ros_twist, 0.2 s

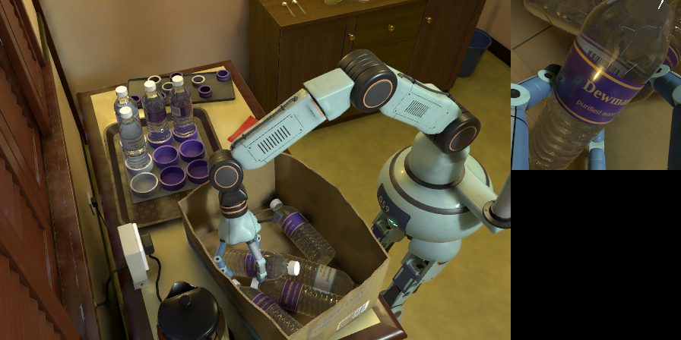R 605 105 67, -2 43 -90, 74 61 28, 75, tips 0 -44 152, 40 24 147, -39 24 147. Base. Camera 835 645 1021, -28 -62 -73, -91 41 0

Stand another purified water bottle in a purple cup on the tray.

twist: {linear: {x: -0.001, y: -0.005, z: 0.051}, angular: {x: 0.04, y: -0.01, z: -0.05}}
gripper: {position: 0.060}
thumb: {thumb_x: 0.000, thumb_y: 0.000, thumb_z: 0.000}
index: {index_x: 0.000, index_y: 0.000, index_z: 0.000}
middle: {middle_x: 0.000, middle_y: 0.000, middle_z: 0.000}
cmd_vel: {linear: {x: 0.000, y: 0.000}, angular: {z: 0.00}}
